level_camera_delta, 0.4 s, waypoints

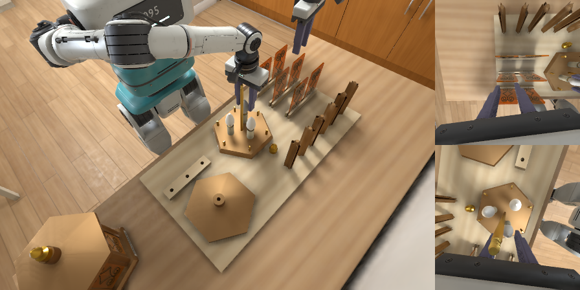R 43 655 559, 0 100 0, -78 0 62, 40. L 243 569 736, 0 100 0, -62 0 -79, 40. Base. Camera 781, -7 85 52, 100 8 0

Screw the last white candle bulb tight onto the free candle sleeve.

R498500501500451500506 L500500500 B500500500
